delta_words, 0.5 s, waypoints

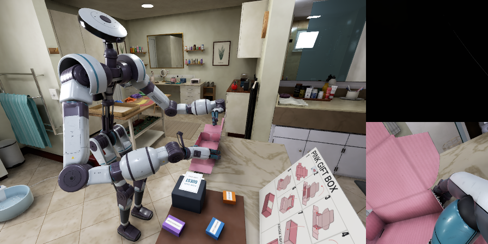R 121 541 850, 31 47 82, 92 5 -38, 119, tips 21 -24 146, 30 140 147, 6 139 150. L 232 507 1168, -14 76 -63, 28 64 71, 19, tips 21 -31 153, 23 -85 155, 9 -54 93. Base. Camera 585, -1 38 93, 100 3 0

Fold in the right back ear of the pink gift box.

R left 1 down 1 away 1 tipaway 0t500501500i501498502m500500500 L left 2 up 1 away 20 tipaway 0 open 1t500500500i500500500m500500500 B500500499
